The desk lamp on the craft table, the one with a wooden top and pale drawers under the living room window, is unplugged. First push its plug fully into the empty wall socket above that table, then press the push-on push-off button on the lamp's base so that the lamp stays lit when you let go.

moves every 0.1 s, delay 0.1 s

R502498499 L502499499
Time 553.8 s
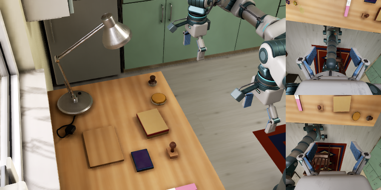C542 R550686514501600500465500594096e594661573 L582676417500600500465500594096e607633342

B501500498
B503499491
B506497482
B509495473
B512494464
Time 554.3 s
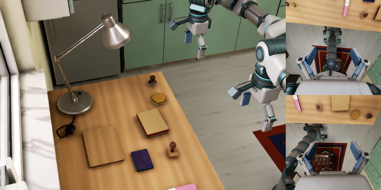C542 R551686517501600500468500595096e596661574 L580676419500600500469499595096e602633344

B515493456
B518492449
R501499500 B520491442
B521489436
B523488431
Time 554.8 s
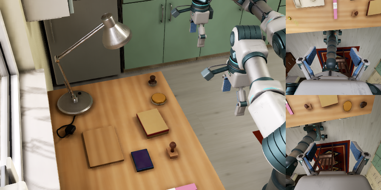C542 R557686538501600500487500599096e611662584 L566676436500600500487500599096e576633356

B525488426
B526487423
B526486421
B526486419
B527486418
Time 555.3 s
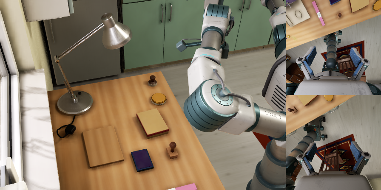C542 R573686565501600499516500599096e637662594 L553676465500600500516500599096e540633385

L502498499 B527487420
B526487422
B525487425
B524488429
B522489433
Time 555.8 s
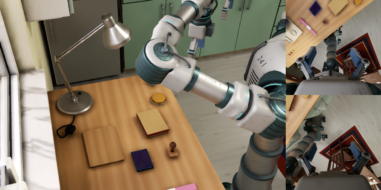C542 R597686588500600499544501590096e667662596 L548676498500600500545500590096e513633426

B520490439
B518491445
B516492452
B514493460
B511495468
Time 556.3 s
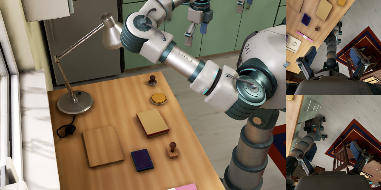C542 R618686599500600499562501578096e690662592 L552676522500600500562500578096e500633460

B507497477
B504498486
hold
hold
hold
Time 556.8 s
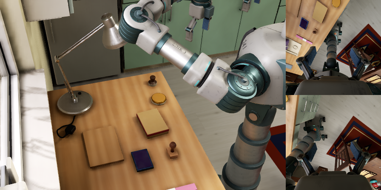C542 R624686601500600499567500574096e697661589 L554676528500600500567500574096e498633472

hold
hold
hold
hold
R500502498e500504500 L500502498e500509505
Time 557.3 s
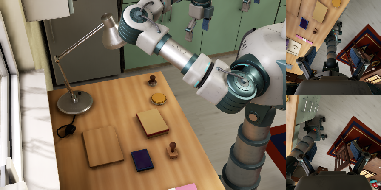C542 R624686601500600499567500574096e697661589 L553676528500600500567500574096e498633472

R500507498e499510501 L500507498e498519507
R500512499e499516501 L500513498e498527508
R500517499e499520501 L500517499e498531508
R500521499e499523501 L500522499e498534509
R500525498e500525501 L500526499e498535508
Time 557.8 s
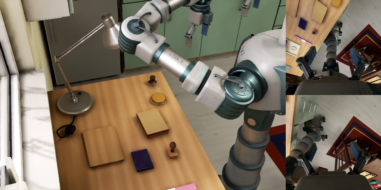C542 R624694601501600499567500574096e697668590 L553684528500600500567500574096e497644474

R500524498e500524501 L500525498e498533507
R500520498e499522501 L500521498e498529506
R500517498e498520501 L500517498e499525506
R500516498e498519501 L500516498e499524506
R500516498e499518501 L500516498e499523506
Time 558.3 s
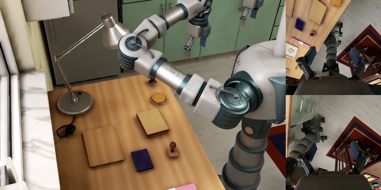C542 R624706601501600499567500574096e696681590 L553696528500600500567500574096e495660477

R500515498e499517501 L500515498e499521505
R500514498e498516501 L500514498e500520505
R500513498e498516502 L500513499e500519505
R500514499e498517501 L500515499500500499500e499521505
R500514499e498516501 L500515498e500521505
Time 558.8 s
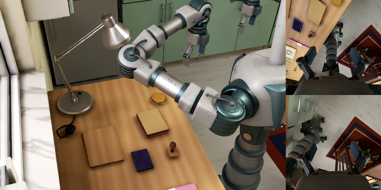C542 R624715601501600499567500574096e696690590 L553705528500600500567500574096e495672479

R500513498e498516502 L500514498e500520505
R500514498e498517502 L501514498e500520506
R500514498499500499500e498516502 L501514498e500520507
R500514499e499516501 L500514499e500519507
R500512499500500500500e499516501 L500513499e500518506
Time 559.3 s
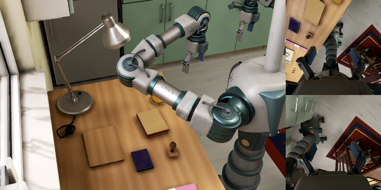C542 R624724601501600498567501574096e696700591 L553714528501600500567499574096e494683481

R500512498e499517501 L500513498e499518507
R500513498e499517501 L500513498e499519507
R500514499e499517501 L500514498e499520507
R500513499e500516500 L500513498e499519508
R501513498e500515500 L500513498e499519508
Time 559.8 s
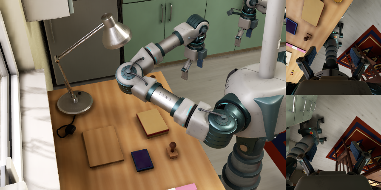C542 R624732601501600498567501574096e695709591 L553722528501600500567499574096e493693484

R501512498e500514500 L500513498e499519508
R500512498e500513500 L501512498e499520509
R500509498e500512500 L501509498e500518510
R500503498501500501500e500507500 L500504498500500501500e501513509
Re500500499 L500499498e501506506
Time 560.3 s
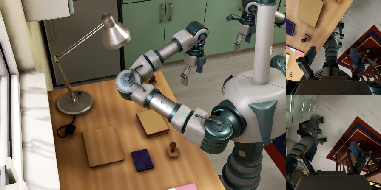C542 R624738601501600498567500574096e695716591 L553728528501600500567499574096e492703487

L501498498
hold
Re501495498
R500499499
hold
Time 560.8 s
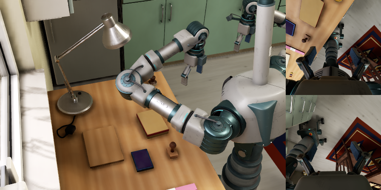C542 R624738601500600499567500574096e696716591 L553728528500600500567500574096e492704488

hold
L499501499500498500500e499497498
L499504499500493500500e498491494
L498509498500485500500e496479486
L496514497499476501500e497470481
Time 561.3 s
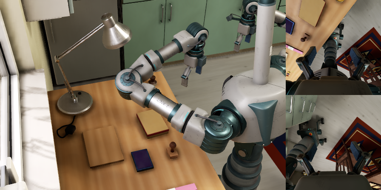C542 R624738601500600499567500574096e696715590 L553730528500600500561500579096e492702486

L491519497499467501500e496478482
L487520497499462501500e494493486
L484520497499459501500e493502488
L481518496499458502500e492503487
L476516496499458503500e492502485
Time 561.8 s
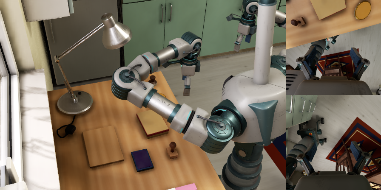C542 R624738601500600499567500574096e696715590 L547741527499600497498503600096e489693477

L473513496499459503500e492500483
L471512496500459503500
L468509496500459504500
L466508495499458504500
L464506495499458504500
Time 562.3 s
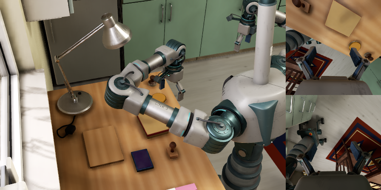C542 R624738601500600499567500574096e696715590 L531748525497600493428503569096e484694467

L461505495500459505500
L459504495500459505500e496498482
L458503495500459505500
L457503496500459506497
L456502495500459506500
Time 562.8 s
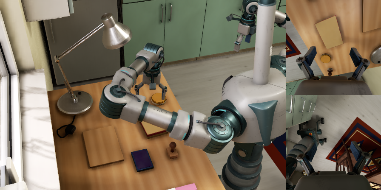C542 R624738601500600499567500574096e696715590 L508752523497599489400496496096e481694456

L456501495500459506500
L455501495500459507496
L455501495500460508492
L454502495501459508500e500499498
L455502495501459508496e500499498
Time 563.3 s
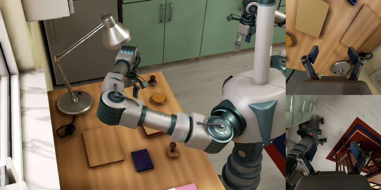C542 R624738601500600499567500574096e696715590 L484753521495599485433486427085e479696449

L455502495501459508500e500501502
L456503496501460508496e500503505
L457504496501460508500e500504509
L459504496501459509496e501502510
L461506496501459510500
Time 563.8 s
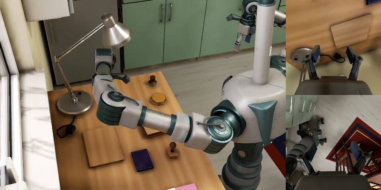C542 R624738601500600499567500574096e697715590 L459756518494598482506482402076e479696450

L463507497502460510496
L465509497502460510500
L467511496502460510496
L471511497501462510500
L476511498501467509500
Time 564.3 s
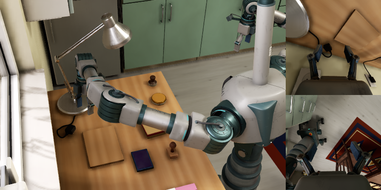C542 R624738601500600499567500574096e696716590 L439761516492597479575492435067e480699456

L483509499501475507500
L490506499501484505500
L496502499501492503500
hold
hold
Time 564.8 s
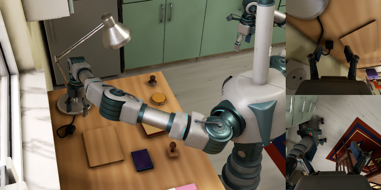C542 R624738601500600499567500574096e697716590 L432765516491597477593500464067e480703461

hold
L500499498
hold
hold
L501498497
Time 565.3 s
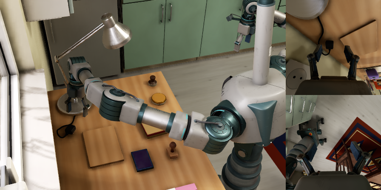C542 R624738601500600499567500574096e697716590 L432765516491597477593500464067e480703461

hold
hold
hold
L498501496500500500497
L495505492
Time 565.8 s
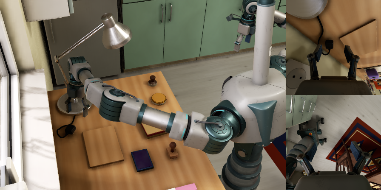C542 R624738601500600499567500574096e697716590 L432765515491597477593500464066e480703460

L490510487501500500492
L486514484501500500489
L486517485
L490518487
L494518490500500500500
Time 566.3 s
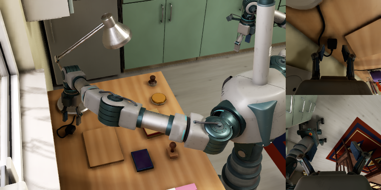C542 R624738601500600499567500574096e697716590 L426772509491597477593500464053e479706458

L497517492
L499512495
L500507497
L500502498
hold
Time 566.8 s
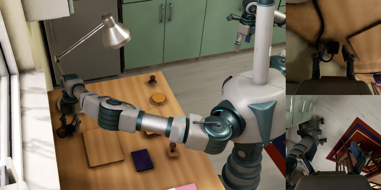C542 R624738601500600499567500574096e697716590 L425780506491597477593500464053e478711457

L501499499
L501499499500500500460
L501499499500500500460
L501499499500500500460
L500498499500500500463
hold
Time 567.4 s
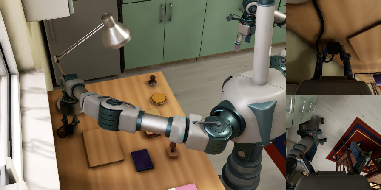C542 R624738601500600499567500574096e697716590 L425780506491597477593500464035e478711457

hold
L501499498
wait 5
L501498499
hold
hold
L502495500500502500500
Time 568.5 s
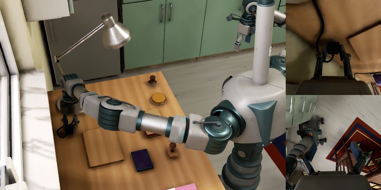C542 R624738601500600499567500574096e697716590 L425780506491597477593500464035e478711457

L502492500500505500500
L503487501498511501500
L504484502497518501500
L505482502495525501500
L505482502493530501500e501487501
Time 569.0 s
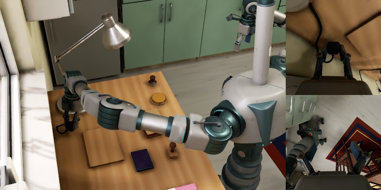C542 R624738601500600499567500574096e697716590 L426775507486596476586500449035e478708456

L504483503491532501500e503486502
L504484504490532501500
L504485505489532501500
L504486504488532500500
L503486504487531500500
